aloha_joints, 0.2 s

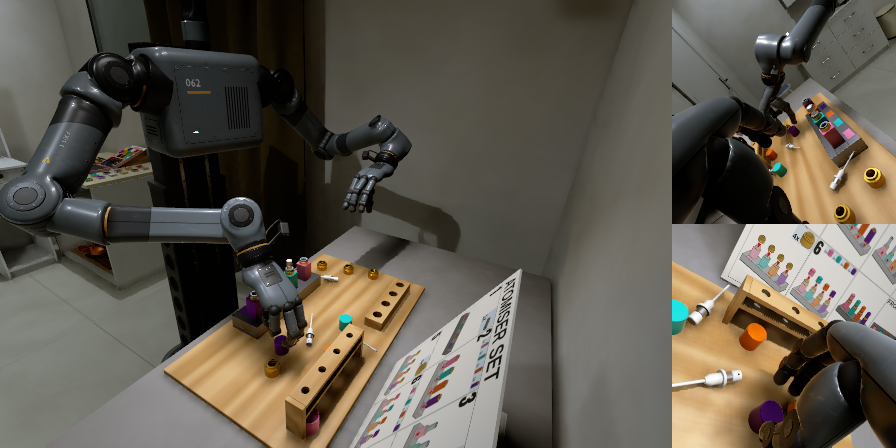R joints 19 45 -51 109 7 -69 70, 547 -170 60, 1 -1 -100, 99 -14 1, 36, tips 17 21 123, 26 73 124, 6 73 124, -13 40 66. L joints 0 47 0 120 98 -77 -56, 447 192 181, 5 -34 -94, -12 93 -35, 96, tips 17 13 122, 29 -106 123, 6 -107 125, -18 -107 121. Torso joints 706. Camera 925 -482 493, -58 70 -40, 76 65 4
[0.003, 0.813, -0.004, 2.096, 1.718, -1.349, -0.982, 1.00, 0.017, 0.013, 0.122, 0.029, -0.106, 0.123, 0.006, -0.107, 0.125, -0.018, -0.107, 0.121, 0.340, 0.789, -0.886, 1.907, 0.127, -1.213, 1.230, 0.37, 0.017, 0.021, 0.123, 0.026, 0.073, 0.124, 0.006, 0.073, 0.124, -0.013, 0.040, 0.066, 0.706]

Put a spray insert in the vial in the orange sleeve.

[0.003, 0.813, -0.004, 2.097, 1.718, -1.349, -0.981, 1.00, 0.017, 0.013, 0.122, 0.029, -0.106, 0.123, 0.006, -0.107, 0.125, -0.018, -0.107, 0.121, 0.361, 0.802, -0.900, 1.910, 0.137, -1.166, 1.169, 0.37, 0.017, 0.021, 0.123, 0.026, 0.072, 0.124, 0.006, 0.073, 0.124, -0.013, 0.040, 0.066, 0.706]
